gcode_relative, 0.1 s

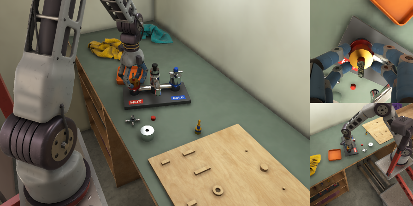R 659 350 82, -1 0 -100, 97 25 -1, 35, tips 19 -25 147, 18 26 146, -18 26 146, -18 -25 147. Base. Camera 348 -484 690, 34 69 -64, 90 -44 -1

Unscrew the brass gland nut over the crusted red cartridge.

G91 G1 X0.0 Y0.0 Z0.0 A-0.4 B-0.3 C-12.3 S34.9
